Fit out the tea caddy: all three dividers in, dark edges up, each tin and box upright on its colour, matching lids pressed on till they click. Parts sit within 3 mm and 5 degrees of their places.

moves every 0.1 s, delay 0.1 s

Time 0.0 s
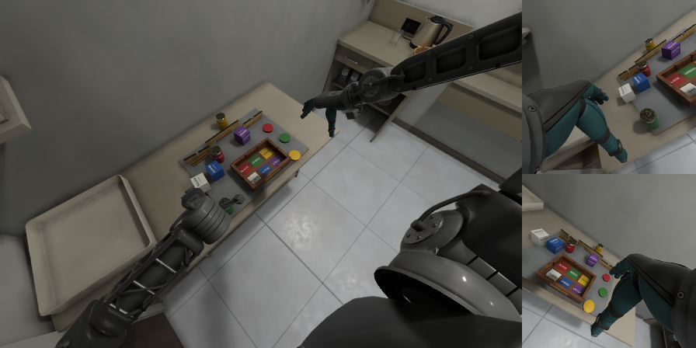C562 R546617361500600500431500572096t515488623i521606624m504606625r487607622e604507294 L457641296500600501569501428096t515512623i521394624m504394625r487393622e416607208

hold
R500498500 L500498500
R500492500e500492500 L500492500e500492500
R500484500e500483500 L500483500e500483500
R500477500e500478499 L500477501e500478500
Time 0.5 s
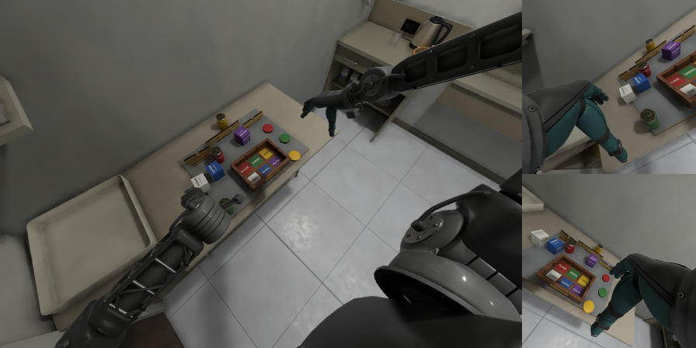C562 R550619360500600500430500572096t515488623i521606624m504606625r487607622e608511293 L461643294500600501570500428096t515512623i521394624m504394625r487393622e420610206

R500475500e501477497 L500475500e500478501
R500476500e501478498 L500476500e500478501
R500478500e500479499 L500478500e500479500
R500479500e500480500 L500480500e500480500
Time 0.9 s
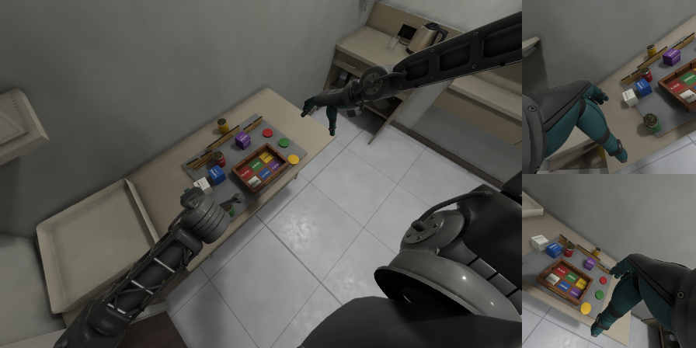C561 R545614364500600500430500571096t515488623i521606624m504606625r487607622e604506296 L457637297500600501570500429096t515512623i521394624m504394625r487393622e417606209

R500481500e500480501 L500481500e500480500
R500481500e500480501 L500481500e500480500
R500483500e499481502 L500483500e500481499
R500489500e499485504 L500490500e500485499
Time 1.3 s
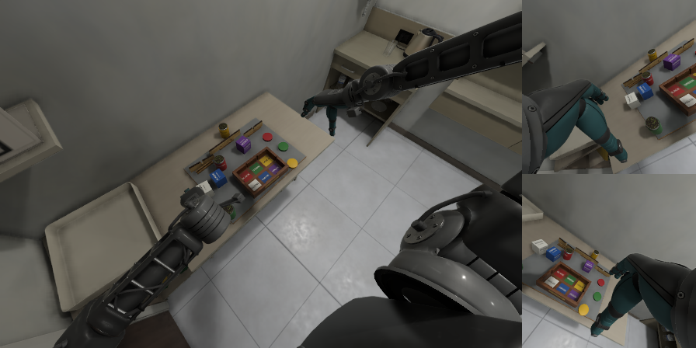C561 R547615364500600500431500572096t515488623i521606624m504606625r487607622e605507296 L458639299500600501569501428096t515512623i521394624m504394625r487393622e417607211

L500497500
hold
hold
hold
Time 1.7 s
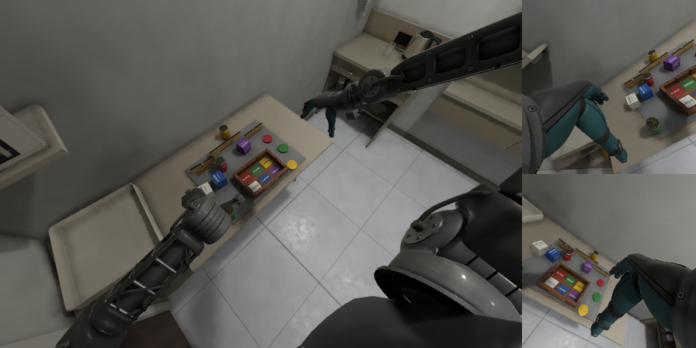C561 R548617362500600500432500573096t515488623i521606624m504606625r487607622e604507294 L458641298500600501568500427096t515512623i521394624m504394625r487393622e416606211

hold
R500500500 B503500500
B511500500
B524500500
B537500500
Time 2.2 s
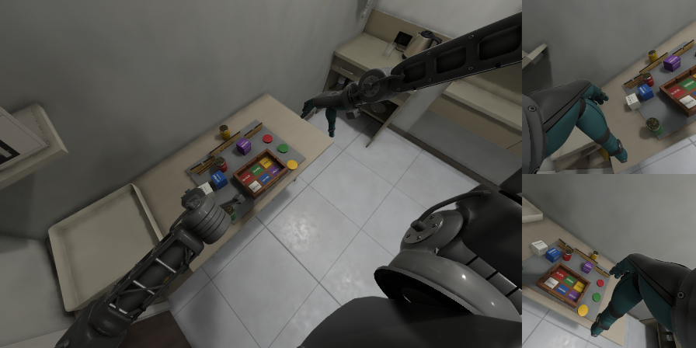C561 R544619362500600500430500572096t515488623i521606624m504606625r487607622e602509295 L456643296500600501570500428096t515512623i521394624m504394625r487393622e415608208

B547500500
B555500501
B560500501
B562500500
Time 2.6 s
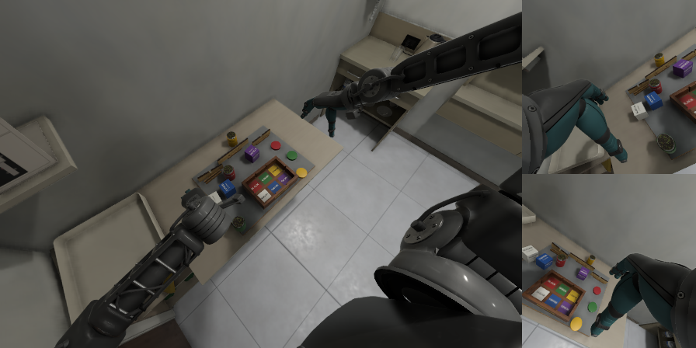C562 R544619363500600500431500572096t515488623i521606624m504606625r487607622e602509296 L455643298500600501569501428096t515512623i521394624m504394625r487393622e414608210

B561500500
B557500500
B549500501
B539500501
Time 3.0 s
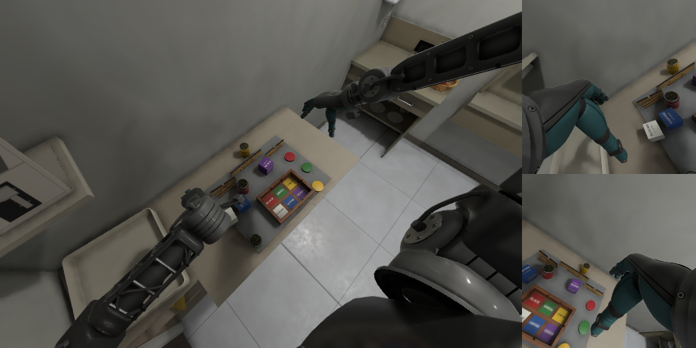C562 R545618364500600500431500572096t515488623i521606624m504606625r487607622e603508296 L456642298500600501569501428096t515512623i521394624m504394625r487393622e415608210

B527500500
B514500500
hold
hold
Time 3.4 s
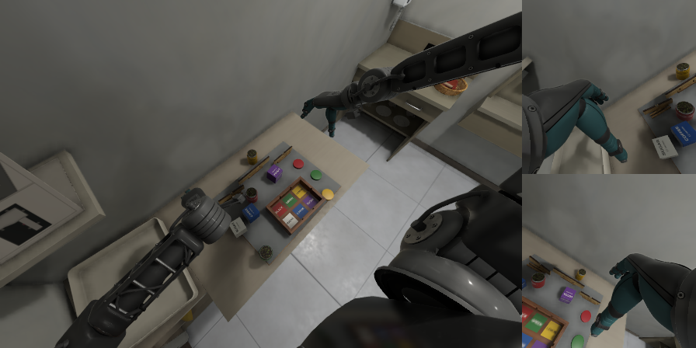C561 R547619363500600500431500573096t515488623i521606624m504606625r487607622e604509294 L457642298500600501569501427096t515512623i521394624m504394625r487393622e416608210

hold
hold
hold
hold
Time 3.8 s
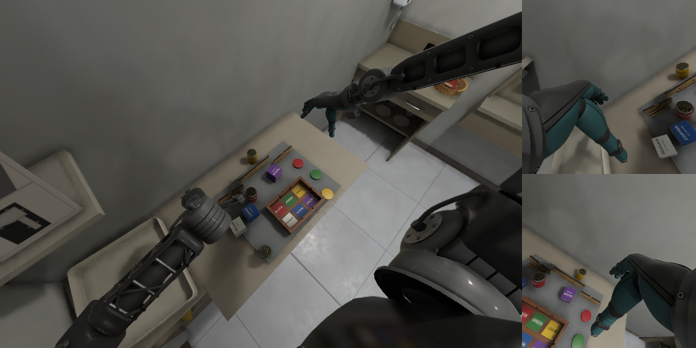C562 R548619362500600500431500573096t515488623i521606624m504606625r487607622e605509294 L458642298500600501569500427096t515512623i521394624m504394625r487393622e416608210

hold
Ri501500500r500492501
Ri502500500m501500500r500462496
Rm502500500r502438471
Ri502500500m502500500r503449450
Rr503475455
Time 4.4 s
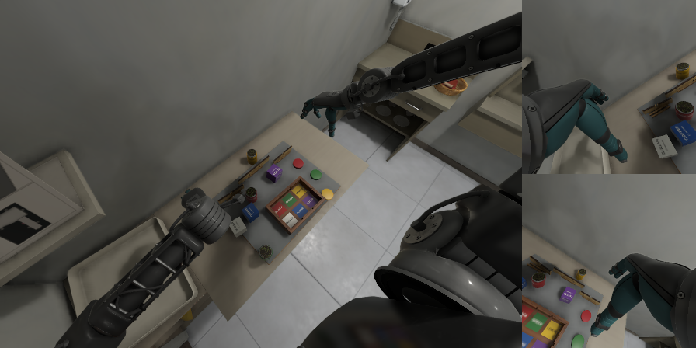C562 R548619362500600500431500573096t515488623i523605624m505606625r488551604e605509294 L458642298500600501569500427096t515512623i521394624m504394625r487393622e416608210

Rr501496475
hold
Rr500501496
R500503502t500511501i500485501m500488500
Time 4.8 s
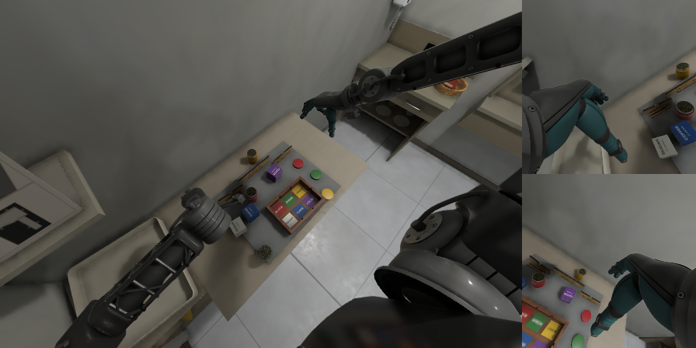C562 R548619362500600500431500573096t515488623i524605624m506606625r490540568e605509294 L458642298500600501569500427096t515512623i521394624m504394625r487393622e416608210

R499509505t500512501
R498510506t500513501i500488500m500488500
R499505504t500512500i500489500m500488500
Rt500512500i500488500m500488500
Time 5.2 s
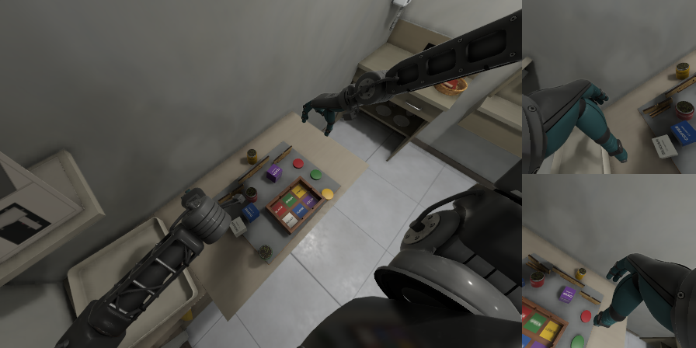C562 R547622364500600500431500573077t515500624i524590625m506594625r490540566e604510297 L458642298500600501569500427096t515512623i521394624m504394625r487393622e416608210

R500500500t500511500i500489500m500488500
Rt500511500i500488500m500488500
Rt500510500i500488500m500488500
R499500500t500510500i500489500m500488500
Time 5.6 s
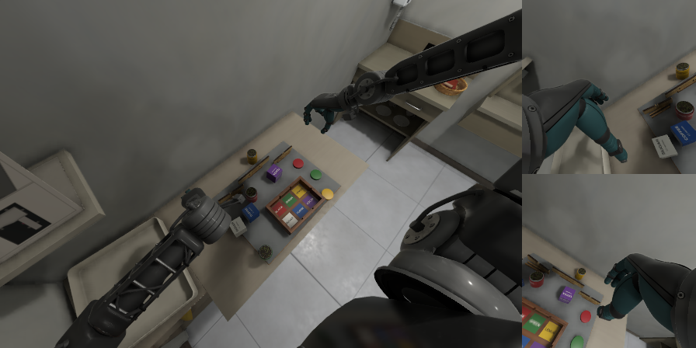C562 R547622364500600500431500573043t515516625i524573626m506576625r490540566e604510298 L458642298500600501569500427096t515512623i521394624m504394625r487393622e416608210

R498500502501500501500t500510500m500495500
R496499506502499502500t500509500m500494500
R493498509503499503500t500504500
R491498512503499505500t500501499i500498499m500498499
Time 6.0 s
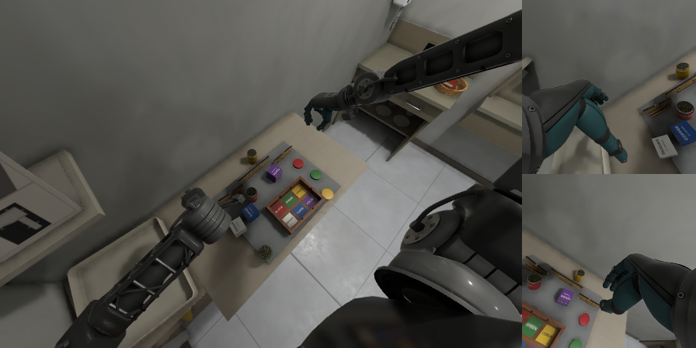C562 R546622366498600502431497572023t515528625i524565626m506566626r490540566e604511298 L458642298500600501569500427096t515512623i521394624m504394625r487393622e416608210

R489498515504499506500t500501500i499500500m500499500
R488497518506500507500
R487496521507500507500i500501500
R486496524508500508500e514523511
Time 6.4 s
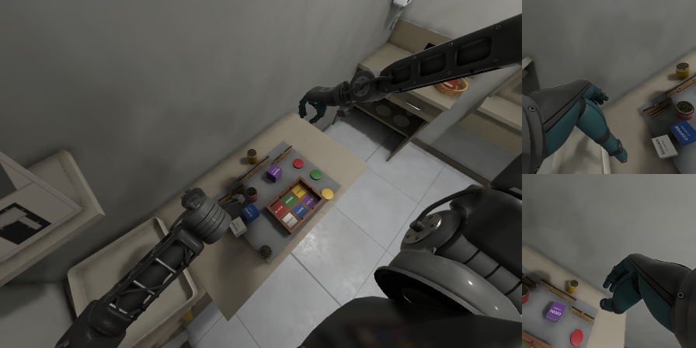C562 R541620374488599509431485571021t515529625i523564626m506565626r490540566e608517302 L458642298500600501569500427096t515512623i521394624m504394625r487393622e416608210

R487496527509501508500e516528512
R489496529509503508500e516531512
R490496531509504508500e515534512
R492498533509505508500e514538512
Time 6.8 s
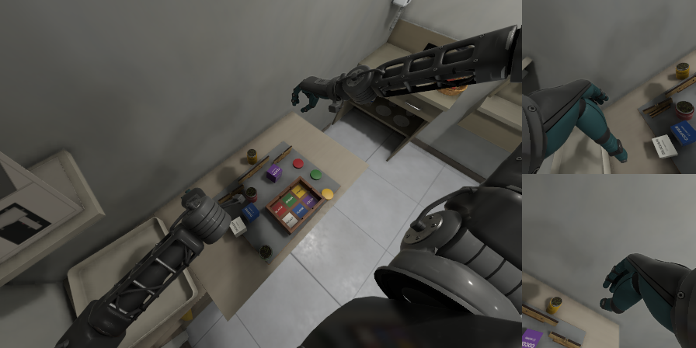C562 R535618386477595522436468570021t515529625i524564625m506565626r490540566e614528307 L458642298500600501569501427096t515512623i521394624m504394625r487393622e416608210

R495501534508507507500e512541512
R498504534507509506500e510544512
R500508532505509505500e508546511
R502514530503510503500e505548510
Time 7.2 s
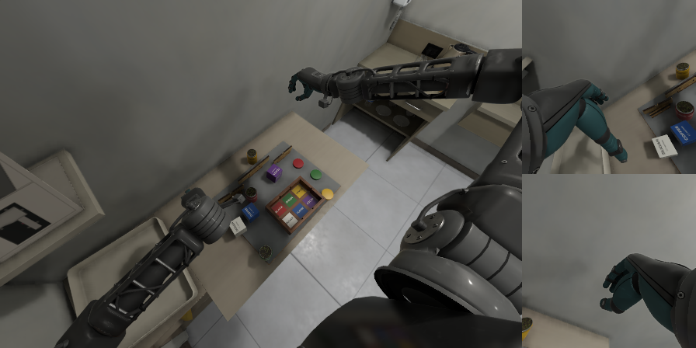C562 R533618402471589535448454572021t515529625i524564625m506565626r490540566e619545312 L458642298500600501569501427096t515512623i521394624m504394625r487393622e416608210

R504520528501511502500e503552508
R505526524498511501500e500553507
R504532520496510500500
R503539514493508500500
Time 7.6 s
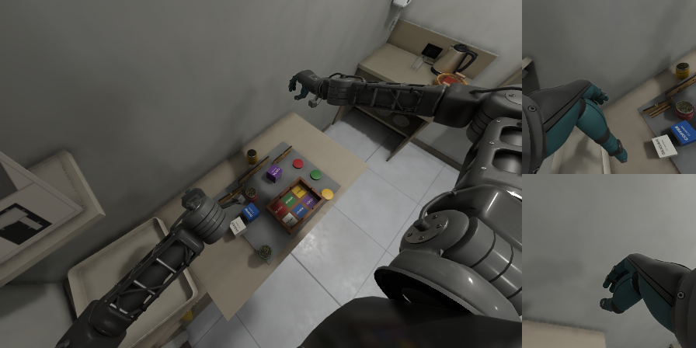C561 R535629413474588538462454580021t515529625i524564625m506565626r490540566e620567316 L458643298500600501569500427096t515512623i521394624m504394625r487393622e416608210

R500544507490506499500e488549502
R496548500488504499500e485550500
R491551493486502499500e482550497
R486551487485499500500e479547496
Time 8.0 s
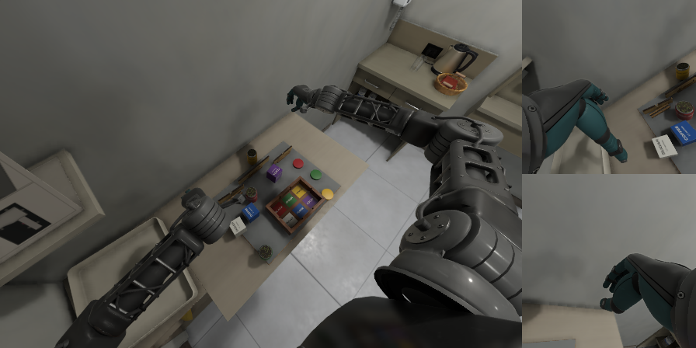C561 R535648415477594525469468590021t515529625i524564625m506565626r490540566e616589317 L458642298500600501569500427096t515512623i521394624m504394625r487393622e416608210

R482550482485496500500e477544494
R481547479486493500500e477540493
R482541480489491499500e477534493
R487533484494490498500e480527493
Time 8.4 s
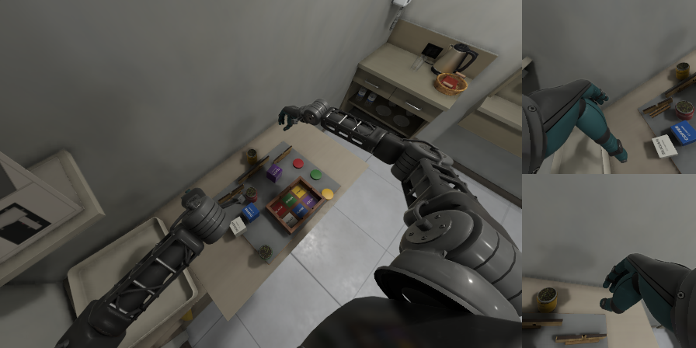C562 R527670406476597502462488592021t515529625i524564625m506565626r490540566e606608314 L458643298500600501569500427096t515512623i521394624m504394625r487393622e416608210

R494526490498489497500e484520493
R502522495500489496500e488516494
R506517499503489495500e491512495
R509514502504490495500e493509496
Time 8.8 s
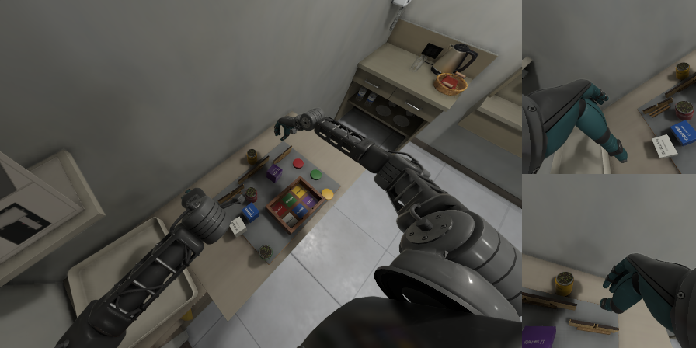C562 R526682402481598496448493585021t515529625i524564625m506565626r490540566e598618311 L458643298500600501569500427096t515512623i521394624m504394625r487393622e416608210

R511513503505491494500e495507496
R512511503505492494500e496506496
R511509503504493495500e497505497
R510507503504494496500e498503498
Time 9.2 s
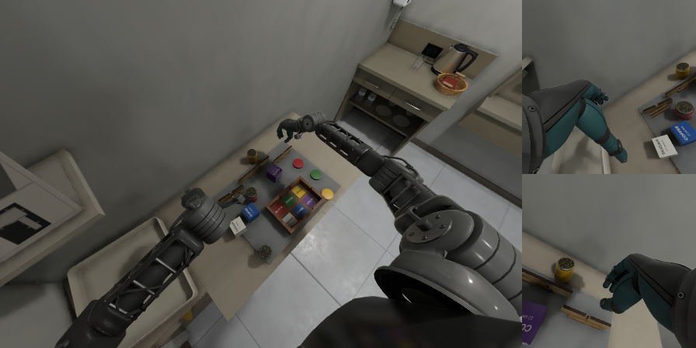C562 R530686403489599500438493578021t515529625i524564625m506565626r490540566e596622310 L458642298500600501569500427096t515512623i521394624m504394625r487393622e416608210

R508505503504496497500e498503498
R506505502502497497500e498502499
R504504501501498498500e499502500
R502501501501499499500
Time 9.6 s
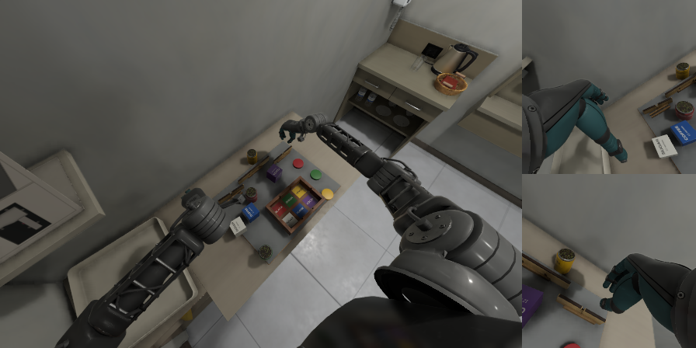C562 R534690405494600504432493573021t515529625i524564625m506565626r490540566e595623309 L458643298500600501569500427096t515512623i521394624m504394625r487393622e416608210

hold
hold
R500511500
R500523500
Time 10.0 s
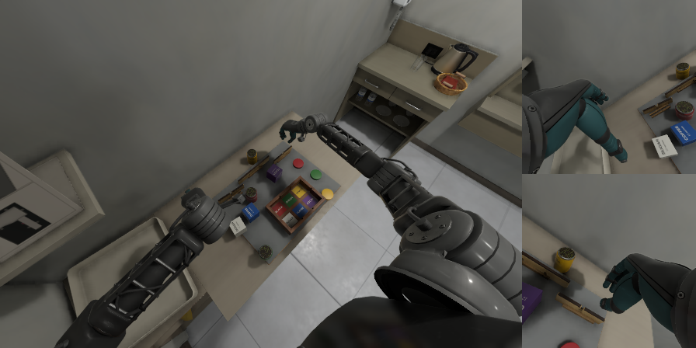C562 R535690405495600505431493572021t515529625i524564625m506565626r490540566e595623309 L458642298500600501569500427096t515512623i521394624m504394625r487393622e416608210

R499534499
R499539500
R499536501
R499528501
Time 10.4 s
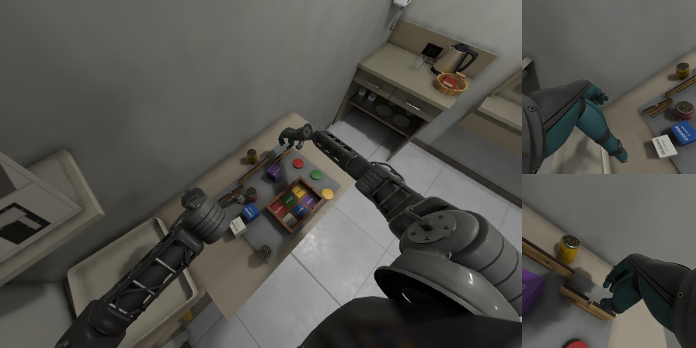C562 R535705405495600505431493572021t515529625i524564625m506565626r490540566e587626309 L458642298500600501569501427096t515512623i521394624m504394625r487393622e416608210

R500516500
hold
R501501500
R501500500500499500500
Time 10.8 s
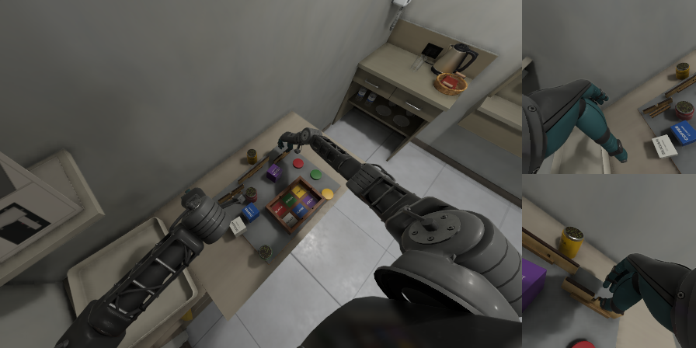C562 R534711405495600505431493572021t515529625i524564625m506565626r490540566e581627310 L458642298500600501569500427096t515512623i521394624m504394625r487393622e416608210

R500500500
hold
hold
R503502501501501500500
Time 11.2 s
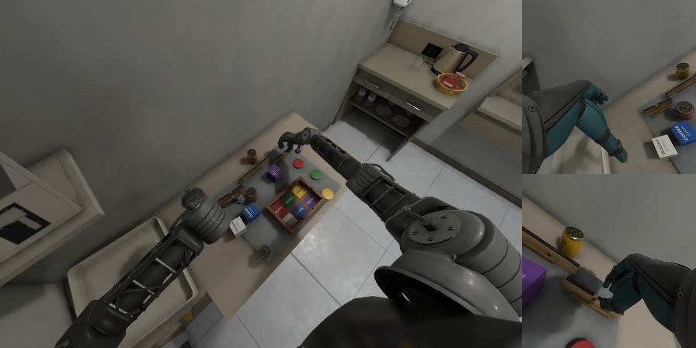C561 R535711405495600505431493572021t515529625i524564625m506565626r490540566e581627310 L458642298500600501569500427096t515512623i521394624m504394625r487393622e416608210

R506504502501502501500
R505509502
R501512502
R499514501
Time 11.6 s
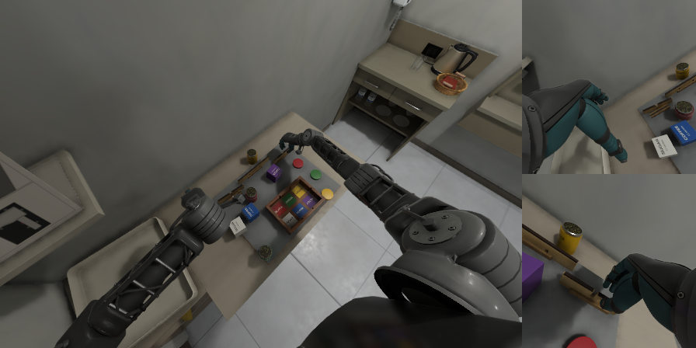C562 R536713405494600506432492573021t515529625i524564625m506565626r490540566e579628310 L458642298500600501569500427096t515512623i521394624m504394625r487393622e416608210

R499515500
R500510500
hold
hold
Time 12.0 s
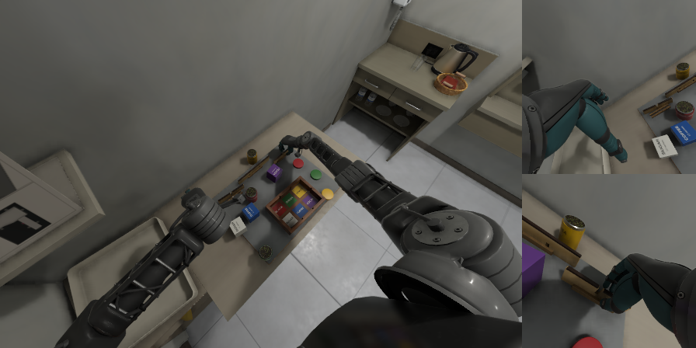C562 R536719405494600506432492573021t515529625i524564625m506565626r490540566e572627312 L458642298500600501569501427096t515512623i521394624m504394625r487393622e416608210

hold
Rt500506500i500496500m500494500
hold
Rt500506499i500496500m500494499
Rt500505499i500496500m500494499
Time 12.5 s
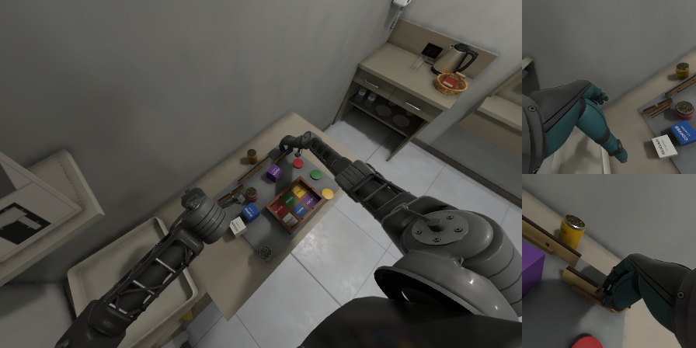C562 R536719405494600506432492573011t515534625i524561625m506559626r490540566e572627312 L458642298500600501569500427096t515512623i521394624m504394625r487393622e416608210

Rt500504500i500496500m500495500
Ri500495500m500496500
Rt500498500i500495500m500501500
Ri500495500
